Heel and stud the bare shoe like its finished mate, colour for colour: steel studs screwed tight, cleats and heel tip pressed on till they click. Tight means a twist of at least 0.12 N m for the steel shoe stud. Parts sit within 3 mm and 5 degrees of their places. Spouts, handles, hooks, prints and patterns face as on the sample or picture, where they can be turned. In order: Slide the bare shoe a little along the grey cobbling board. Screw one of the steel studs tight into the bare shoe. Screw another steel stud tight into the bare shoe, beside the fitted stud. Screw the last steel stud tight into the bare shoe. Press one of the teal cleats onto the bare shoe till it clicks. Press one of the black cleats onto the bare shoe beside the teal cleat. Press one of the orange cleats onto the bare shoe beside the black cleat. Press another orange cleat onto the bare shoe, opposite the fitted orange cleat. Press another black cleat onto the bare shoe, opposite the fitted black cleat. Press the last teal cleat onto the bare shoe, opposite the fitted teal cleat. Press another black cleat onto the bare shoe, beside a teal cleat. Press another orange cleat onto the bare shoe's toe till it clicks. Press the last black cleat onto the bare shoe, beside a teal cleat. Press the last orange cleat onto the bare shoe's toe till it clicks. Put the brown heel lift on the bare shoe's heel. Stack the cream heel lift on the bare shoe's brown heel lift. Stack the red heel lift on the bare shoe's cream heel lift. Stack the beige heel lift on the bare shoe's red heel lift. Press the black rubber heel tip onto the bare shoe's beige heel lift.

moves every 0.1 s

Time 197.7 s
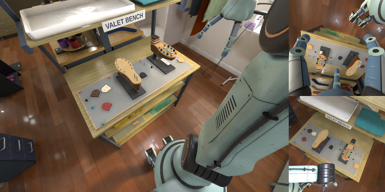C557 R580562361499600500409499458142t500418647i571541647m429541647e549506280

hold
B500499501
B502495504
B504491509
B505486514
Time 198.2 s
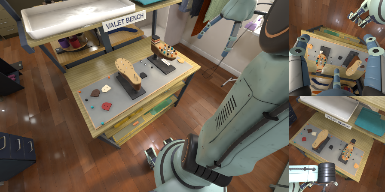C557 R580562361499600500409499458142t500418647i571541647m429541647e549506281

B507482518
B509478521
B510474524
B511471528
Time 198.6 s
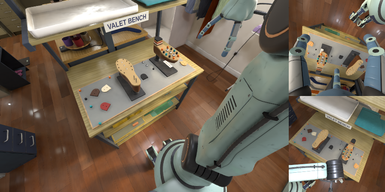C557 R580562361499600500409499458142t500418647i571541647m429541647e549506280

B512469531
B513467533
B514465534
B515464535
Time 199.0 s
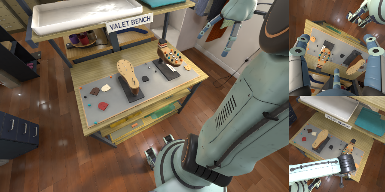C557 R580562361499600500409499458142t500418647i571541647m429541647e549506280

B515463536
B515464536
B514465535
B514466534
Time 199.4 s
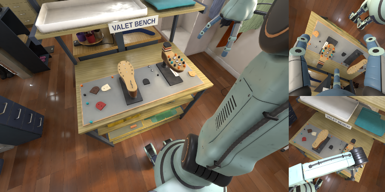C557 R580562361499600500409499458142t500418647i571541647m429541647e549506280

B513467532
B512469529
B511472526
B510476524
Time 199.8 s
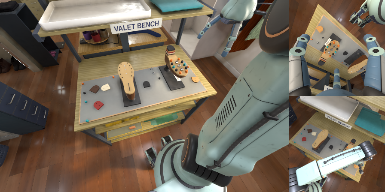C557 R580562361499600500409499458142t500418647i571541647m429541647e548506280

B508480520
B506483517
B505487512
B503492508
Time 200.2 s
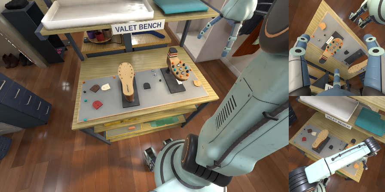C557 R580562361499600500409499458142t500418647i571541647m429541647e548506280

hold
hold
hold
hold
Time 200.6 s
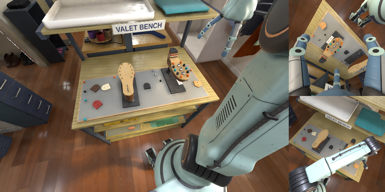C557 R580562361499600500409499458142t500418647i571541647m429541647e549506281

hold
R491504500t500509500i492495500m508495500
R479509500500501500500t500512500i490494500m510494500
R465515501t500511500i491495500m509495500
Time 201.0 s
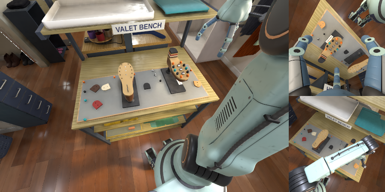C557 R577563361499600500409499458136t500424647i566538647m434538647e547506279

R454519501500501500500t500508499i492496499m508496499
R446520500500502500500t500506500i497498500m503498500
R443520499t500504500i497498500m503498500
R442519497500502501500t500498501i495497501m505497501
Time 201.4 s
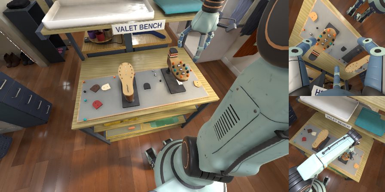C557 R553573361500600499408500461115t500435647i557533647m443533647e544505275

R441519496500502501500t500508501i482489500m518489500
R441519495501502501500t500501500i497498500m503498500
R441519495t500515499i486492499m514492499
R440519495500502501500t500497499i509506499m491506499
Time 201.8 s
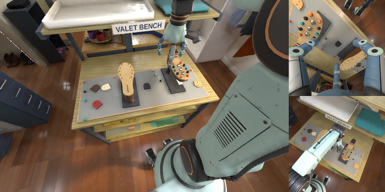C557 R527581358501600500407501463095t500441647i547527647m453527647e542505274

R440520495
R440520496500502501500
R440519496
R440519496500502501500
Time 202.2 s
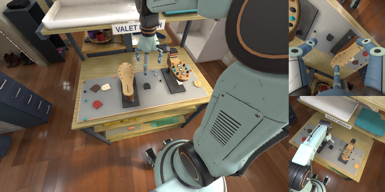C557 R501590356501600500406501466111t500436647i555532647m445532647e537507280

R441520496
R443526495500502501500
R448531494
R462535494500502501500
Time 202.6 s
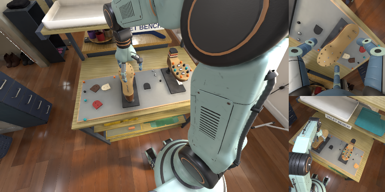C557 R477601353501600500405501468112t500436647i555532646m445532646e527512288

R477534495
R488527497
R495518499500501501500
R498509500
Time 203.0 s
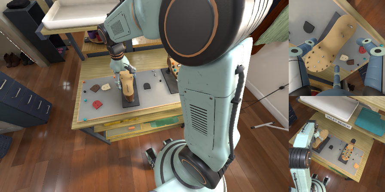C557 R470612352501600500405501470112t500436647i555532646m445532646e522515292

hold
hold
hold
hold
R501510500
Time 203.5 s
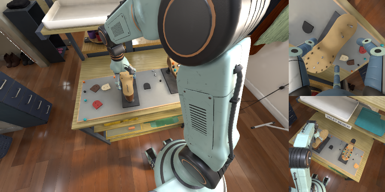C557 R470614352500600500404500470112t500436647i555532646m445532646e522515292

R501520500
R501523500
R500520500
R500516499
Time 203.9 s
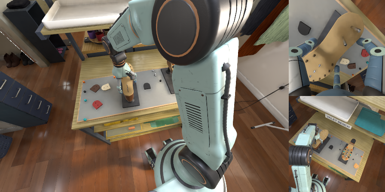C557 R470623352500600500404500470112t500436647i555532646m445532646e520517295

R500511500
R500505500
hold
hold
Rt500508500i495497500m505497500
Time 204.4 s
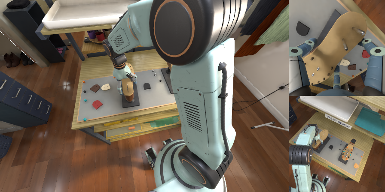C557 R470625352500600500404500470111t500436647i555532646m445532646e519517296

hold
hold
Rt500501500i495497500m505497500
Ri495497500m505497500
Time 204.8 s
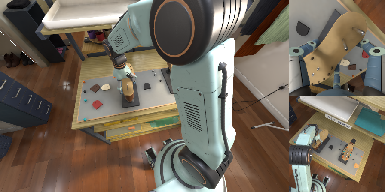C557 R470625352500600500404500470097t500443647i549529646m451528646e519517296

Rt500501500
Rt500502500i495497500m505497500
Rt500503500i496497500
Rt500504500i496497500m504497500
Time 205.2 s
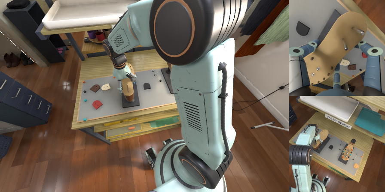C557 R470625352500600500404500470088t500445647i544525646m456526646e519517296

Rt500499500i496497500m504497500
Ri496497500m504497500
Ri496497500m504497500
Ri496497500m504497500
Ri496497500m504497500
Ri496497500m504497500
Rt500508500i492495499m508495499
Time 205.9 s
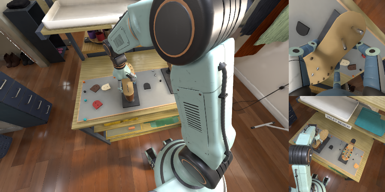C557 R470625352500600500404500470082t500443647i539523647m461523647e519517296

R501500500t500524497i474485492m526484492
Rt500538491i460476480m540476480
Rt500542489i461474476m539475477
Rt500546485i466473476m532475477
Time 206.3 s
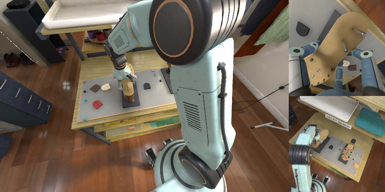C557 R470626351501600500404501471049t500449646i514520641m488519640e519518296

R500497501500500501500i475474480m523476482
Rt500544486i478474482m519476484
R500496500i480474483
hold
R500494500i481473481m518475482
R500491501
